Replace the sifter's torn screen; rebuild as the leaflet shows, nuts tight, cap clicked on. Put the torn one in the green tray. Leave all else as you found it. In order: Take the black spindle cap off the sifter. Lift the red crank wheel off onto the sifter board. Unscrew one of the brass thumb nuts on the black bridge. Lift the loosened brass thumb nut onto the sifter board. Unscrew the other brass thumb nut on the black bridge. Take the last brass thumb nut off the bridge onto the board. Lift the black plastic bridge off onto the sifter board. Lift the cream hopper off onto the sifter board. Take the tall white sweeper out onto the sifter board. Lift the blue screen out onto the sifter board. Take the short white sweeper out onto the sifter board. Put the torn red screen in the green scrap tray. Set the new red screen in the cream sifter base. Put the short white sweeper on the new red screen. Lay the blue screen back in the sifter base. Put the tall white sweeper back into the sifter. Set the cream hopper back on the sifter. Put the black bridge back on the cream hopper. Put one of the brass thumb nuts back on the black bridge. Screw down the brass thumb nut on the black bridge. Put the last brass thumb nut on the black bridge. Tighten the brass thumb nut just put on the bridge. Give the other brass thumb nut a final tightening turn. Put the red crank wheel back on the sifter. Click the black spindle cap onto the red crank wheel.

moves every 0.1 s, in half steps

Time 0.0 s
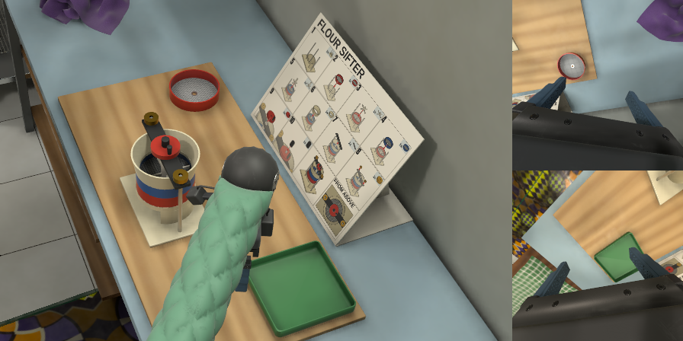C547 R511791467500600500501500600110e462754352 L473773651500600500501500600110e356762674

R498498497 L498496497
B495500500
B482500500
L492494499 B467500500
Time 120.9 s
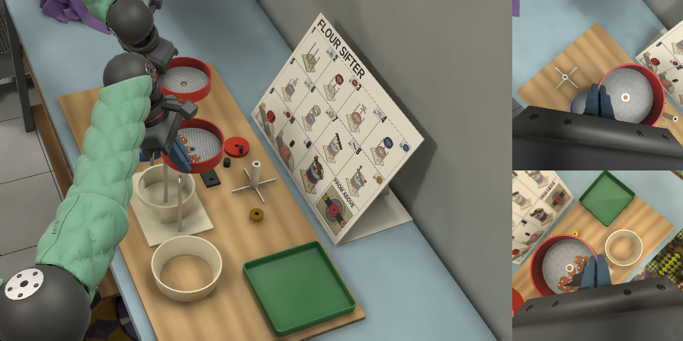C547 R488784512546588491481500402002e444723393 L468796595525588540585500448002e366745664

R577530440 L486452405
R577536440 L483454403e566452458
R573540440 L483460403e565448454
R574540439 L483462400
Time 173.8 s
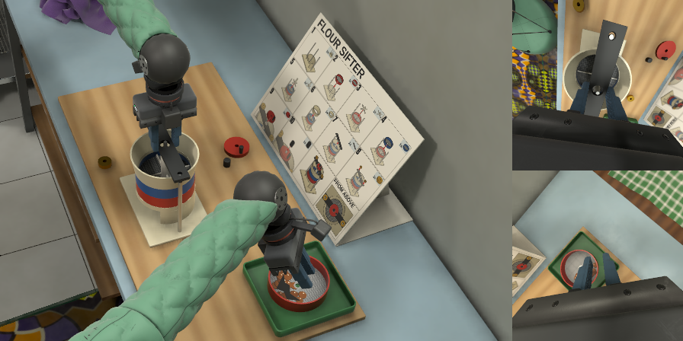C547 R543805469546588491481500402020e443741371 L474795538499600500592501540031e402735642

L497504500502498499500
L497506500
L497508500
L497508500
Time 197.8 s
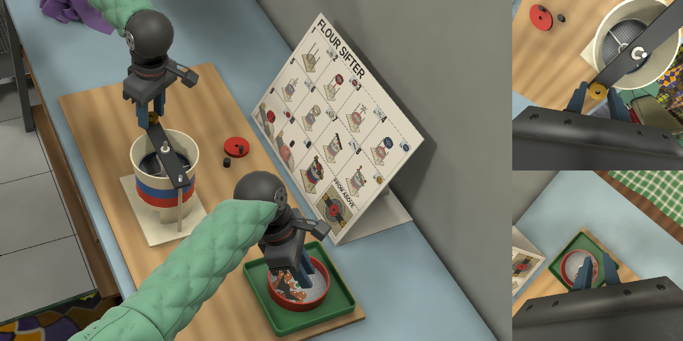C547 R543805469546588491481500402020e443742371 L465796557500600500443500418038e387750655

L498496497500396500500
L498496497500390500500e508494494
L499496498500388500500
L499496498500390500500e508494494
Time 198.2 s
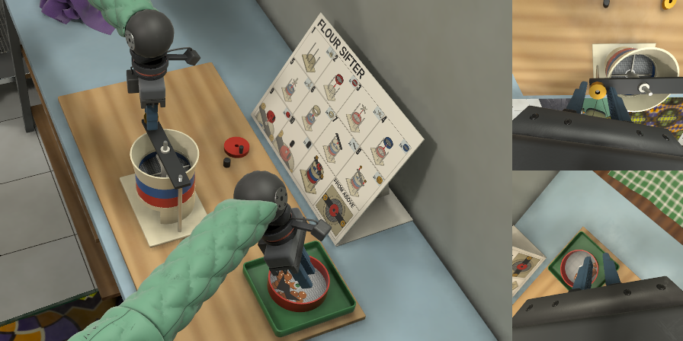C547 R543805469546588491481500402020e443741371 L466796557500600499528500404038e387748655

L497498500501390502500
L496496498503388500500e510492493
L498496497502388499500
L498496497502388499500e508492494
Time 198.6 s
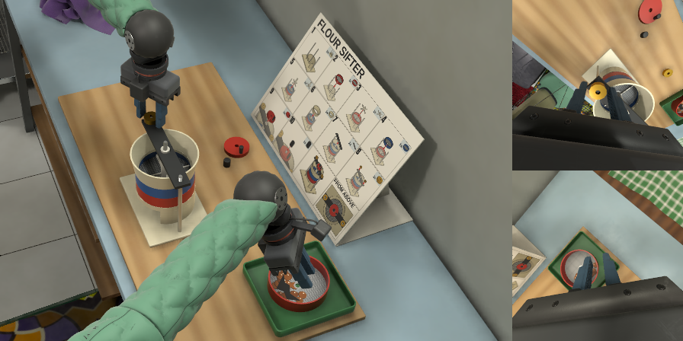C547 R543805469546588491481500402020e443742371 L465796557500600500589500455038e386746655

L499498498500386500500
L499496498500388500500e508492494
L499496498500388500500
L498494497500388500500e510494493
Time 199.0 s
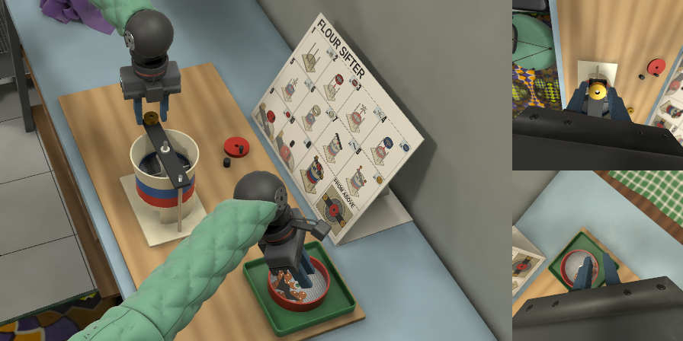C547 R543805469546588491481500402020e443741371 L466796557500600500593500537038e386744655

L496498498500388500500
L497498500502388499500e508488491
L499496498502388499500
L498494497500388500500
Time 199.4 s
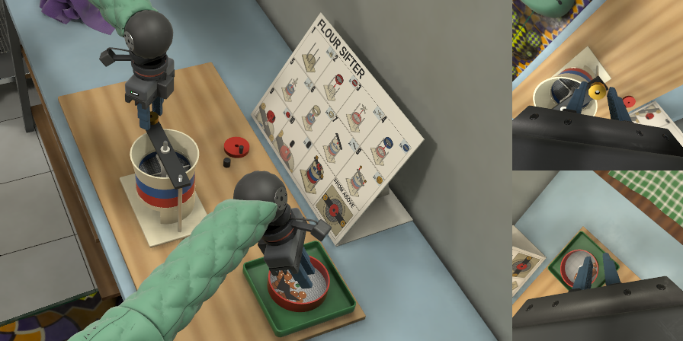C547 R543805469546588491481500402020e443742371 L466796557500600501534499594038e386742655

L497496500500390500500e510494493
L497498500500388500500
L498496497500386500500e510492493
L498498497500386500500
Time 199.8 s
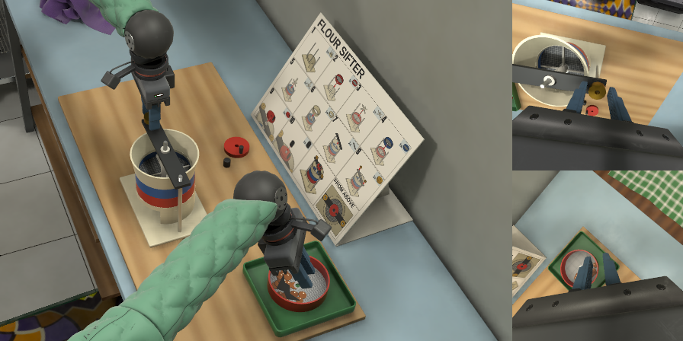C547 R543805469546588491481500402020e443742371 L465797557500600500454499589038e385741654

L499496498500386500500e508488491
L496496498500386500500
L496494498502390499500
L498496497502398499500e510490493
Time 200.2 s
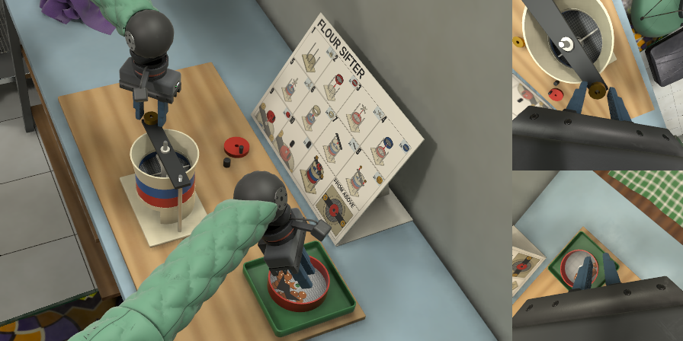C547 R543805469546588491481500402020e443742371 L465796557499600500403499525038e385739654

L499498498500434500500
L499496498500474500500
hold
L498496497500502500462
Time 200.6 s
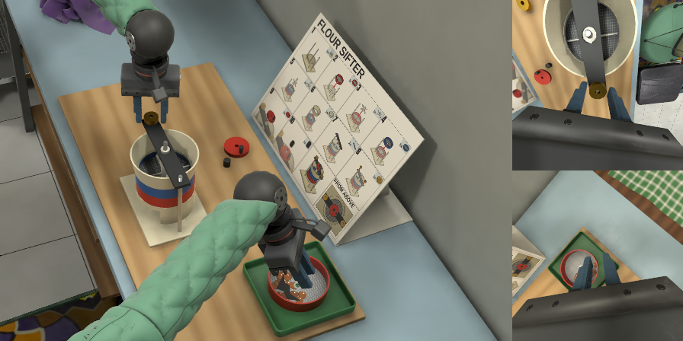C547 R543805469546588491481500402020e443741371 L465796557499600500400499495038e385737654

hold
hold
hold
hold
hold
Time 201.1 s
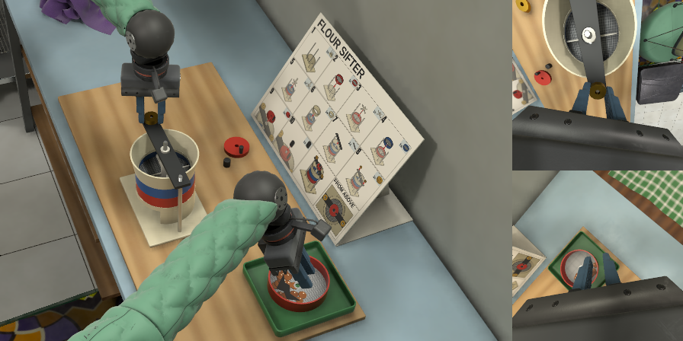C547 R543805469546588491481500402020e443741371 L465796557499600500400499496027e385737654

L499496498500508500500
L499496498500546500500
L499496498500588500500e512510496
L499496498500608500500
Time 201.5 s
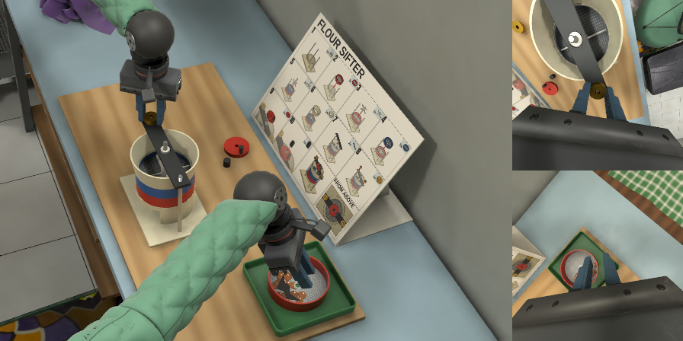C547 R543805469546588491481500402020e443741371 L465797557499600500404499529027e385738654

L498496497500612500500e510510497
L498496497500614500500
L498496497500610500500e510512497
L497496500498612501500
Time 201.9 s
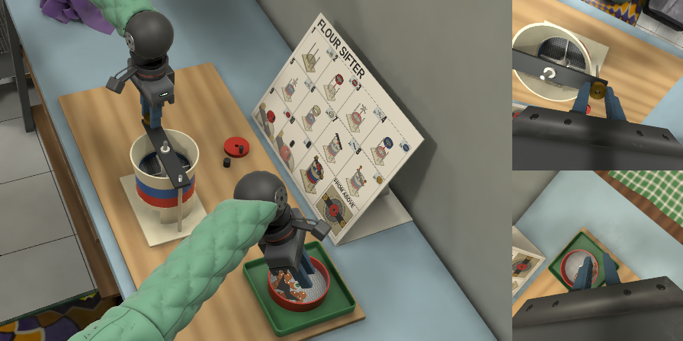C547 R543805469546588491481500402020e443742371 L466797557500600501457499590027e386740654

L497496500498612501500e510514497
L497496500498610501500
L498496497498614501500e510510497
L498496497498612501500
